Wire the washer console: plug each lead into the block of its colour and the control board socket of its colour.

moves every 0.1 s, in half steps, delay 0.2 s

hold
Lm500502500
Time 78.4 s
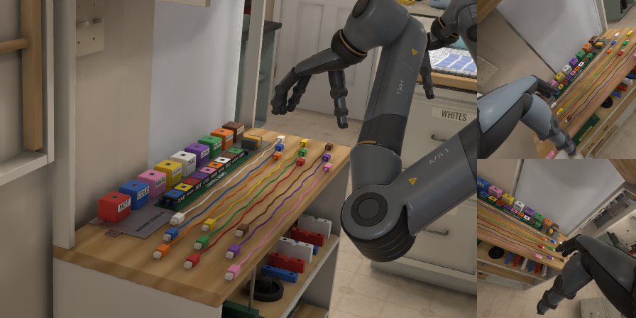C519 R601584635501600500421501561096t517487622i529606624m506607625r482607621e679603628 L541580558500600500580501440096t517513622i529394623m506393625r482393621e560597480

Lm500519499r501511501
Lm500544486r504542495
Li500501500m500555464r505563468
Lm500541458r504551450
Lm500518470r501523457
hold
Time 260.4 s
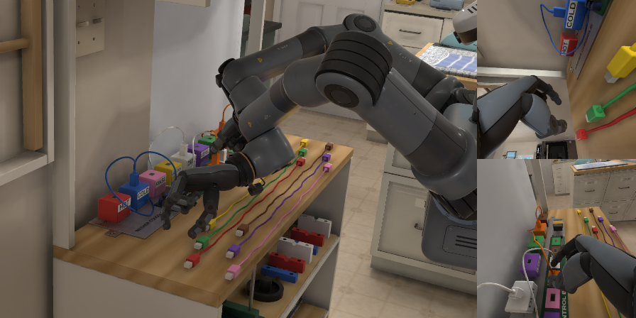C519 R501628632442578525559519578006t517531624i525563625m506544575r487541566e574562654 L486629534471564429595524482018t516478623i526430624m506456575r487460566e546547498

R500510500t500504500
R498512499t500502499i500498499
R496514501t501511497i499490497m500500498r500500499
R497514501t500502499i500498499m500500499r500499500
R499516504t500505499i499495499m500500499r500500499
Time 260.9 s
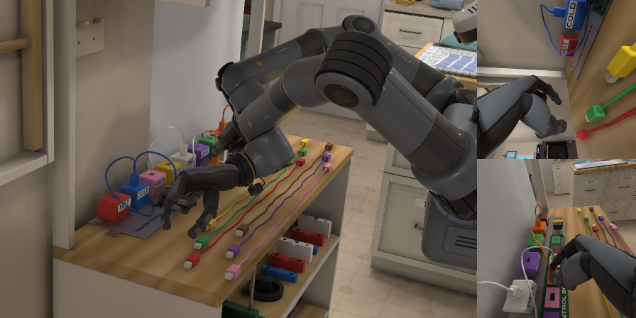C519 R500630632442578525559519578000t517537623i524557624m506544575r487541566e573563654 L486629534471564429595524482018t516478623i526430624m506456575r487460566e546547498

R501518504m500500498r500500498
R501520503
R502520501m500500498r500500498
R501520498t501507498i500497499
R499520497m500500499
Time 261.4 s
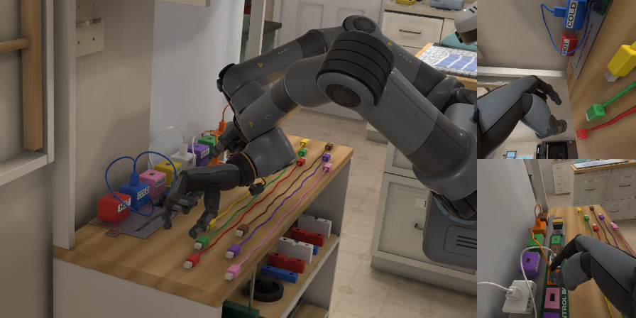C519 R501630632441577525559520578000t517536623i524554624m506544572r487541564e573563654 L486629534470564429595524482018t516478623i526430624m506456575r487460566e546547498

R497518497r500500499
R499508497m500500499
R500498500t501508498i500495498m500500499
R499496502t501508498i500494498m500500498r500501498
Rt500506498i499495498
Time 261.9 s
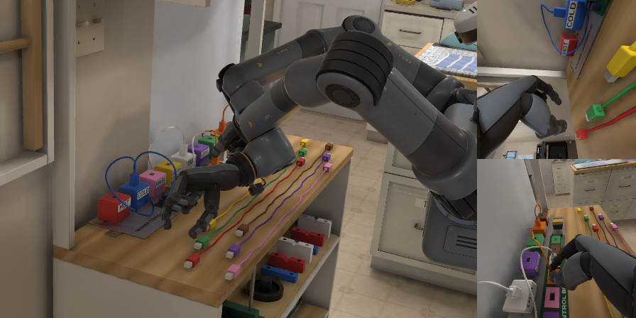C519 R501630631442577525559519578000t517537623i524555624m506544571r487541563e573563654 L486629534471564429595524482018t516478623i526430624m506456575r487460566e546547498

Rt500506498i499494498m500500498r500501498
Rt501504499i500496499m500500497r500501498
Rt501503499r500500498
Rt500498500i500501500m500500501r500499501
Rt500490500i501509500m500500505r500499504 L500500500
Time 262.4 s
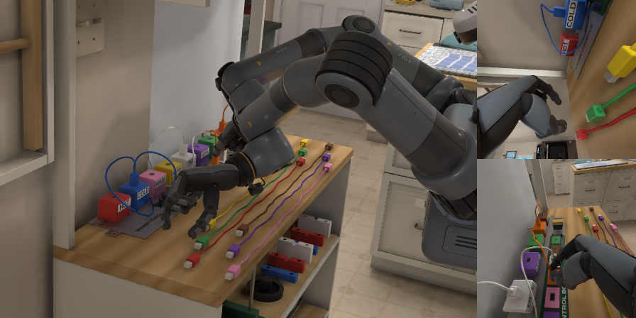C519 R501629632442578525559519578000t517539623i524555624m506544567r487542560e573562654 L486629534471564429595524482018t516478623i526430624m506456575r487460566e546547498

R500500500t500485501i501514501m500499507r500498507
Rt500486501i501513501m500500506r500499505
Rr500500503
hold
hold
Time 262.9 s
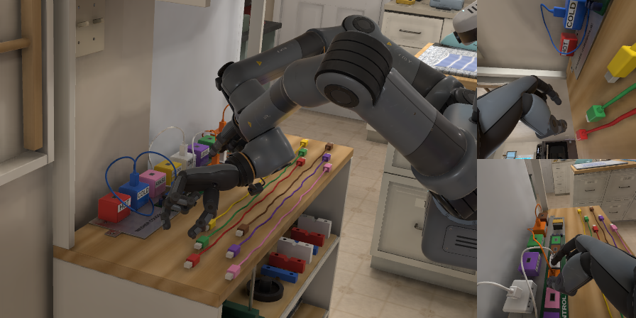C519 R501629632442578525559519578016t517524624i526569625m506544574r487540566e573562654 L486629534471564429595524482018t516478623i526430624m506456575r487460566e546547498

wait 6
R503498499
R503494499
R504490499
R520486498
R540480499
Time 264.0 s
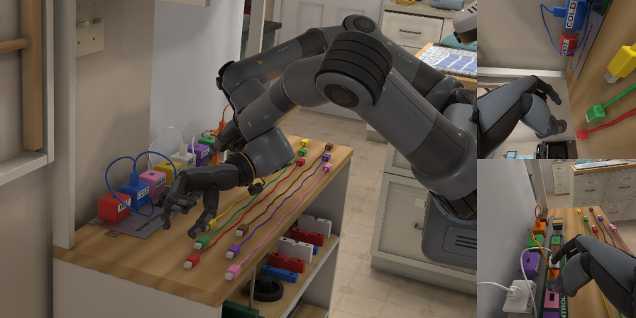C519 R501628631442578525559519578018t517523624i526570625m506544575r487540566e573562654 L486629534471564429595524482018t516478623i526430624m506456575r487460566e546547498

R567470515501498498500
R584466532503494492500 L501498504
R585466547508484477500e569466545 L493494532
R580470557516474461500e572456531 L482490564
R569478562518468453500e570460524 L471488594
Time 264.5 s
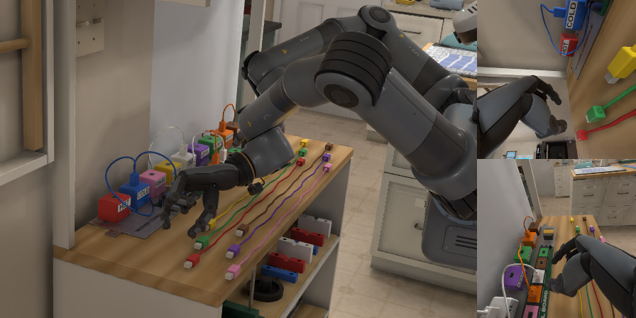C519 R517622636444580523557516581018t517523624i526570625m506544575r487540566e582557661 L486629535471564429595524482018t516478623i526430624m506456575r487460566e546547498

R562484564519466452500e567466519 L467486613
R555488566519466452500e563476520 L469484620
R550490564520466454500 L471484613
R544494562520466454500 L475488589
R540498563518466453500 L483492562
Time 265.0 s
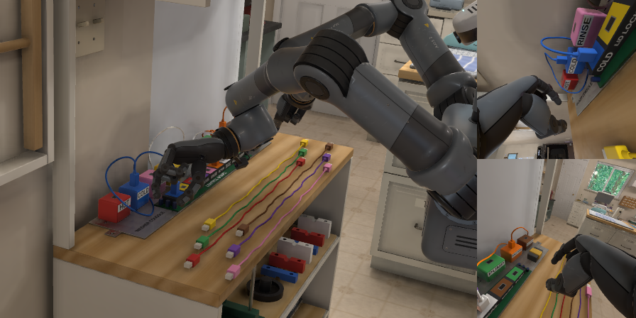C519 R535617653473593525528483594018t517523624i526570625m506544575r487540566e601548669 L478625563471564429596523483018t516478623i526430624m506456575r487460566e541550519

R538500562518466453500 L491494531
R536504561520466454500 L497498509
R532508560520466454500
R528512560518464453500
R525516562518464453500
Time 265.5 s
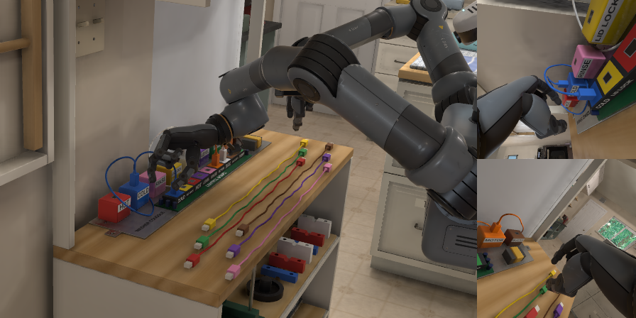C519 R546617670502593538485463592018t517523624i526570625m506544575r487540566e615550676 L475624574471564429596523483018t516478623i526430624m506456575r487460566e539554530

R524522559520466454500
R521526556520466454500e537532521
R518532553518464453500e538546526
R513536549517466457500e534544523
R511540542516470461500e524536517
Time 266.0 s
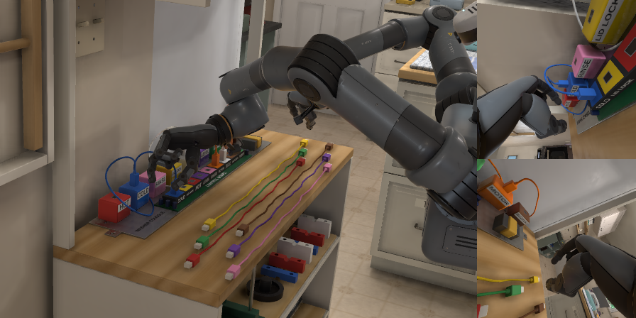C519 R553622687524578558441465572018t517523624i526570625m506544575r487540566e626556682 L475624574471564429596524482018t516478623i526430624m506456575r487460566e540554530

R507542528512480472500e509524512
R503540516507488486500e499518508
R500524506e497508503
R501508503501498498500
hold
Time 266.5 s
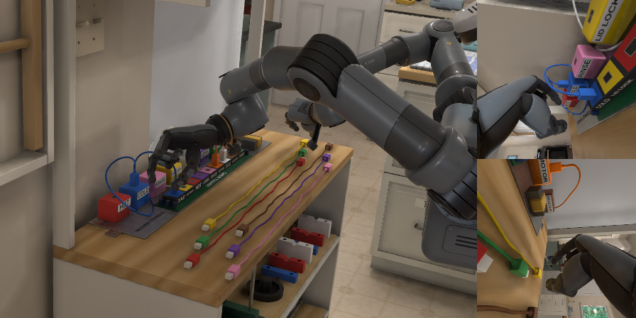C519 R555632696529564571420476555018t517523624i526570625m506544575r487540566e631565686 L475624574471564429596524482018t516478623i526430624m506456575r487460566e539554530

R501498498
hold
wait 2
R498498499
hold
hold
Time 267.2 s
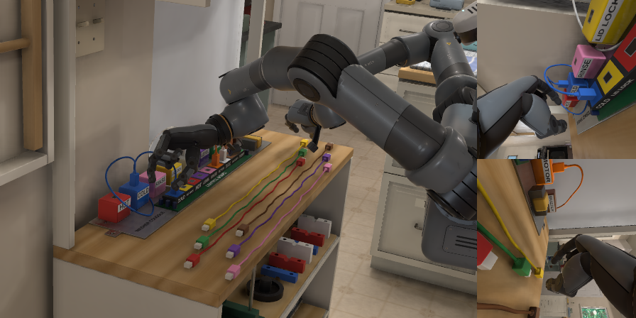C519 R555633696529564571420476555018t517523624i526570625m506544575r487540566e631565686 L475624574471564429596524482018t516478623i526430624m506456575r487460566e540554530

hold
L528508486
L559518476
L580524466
L587528463
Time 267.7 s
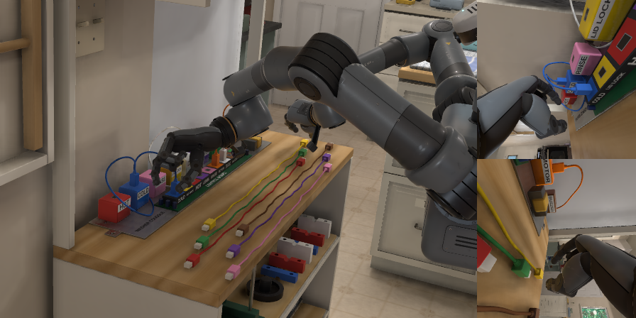C519 R555633696529564571420476555018t517523624i526570625m506544575r487540566e630565686 L481626571471564429595524482018t516478623i526430624m506456575r487460566e540552528

L577524468
L557518476
L530510487
hold
L500500500
